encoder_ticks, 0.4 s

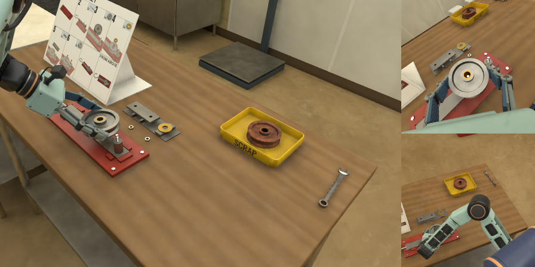R joints -19 45 46 113 -87 77 -35, 466 266 74, 64 -36 -68, -50 -87 -1, 96. Torso joints 376. Base. Camera 129 -385 619, 58 51 -63, 69 -72 6
1833,2564,2566,3337,1055,2925,1655,96,376,0,0,2048

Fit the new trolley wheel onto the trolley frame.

1826,2576,2558,3337,1046,2924,1668,86,376,0,0,2048
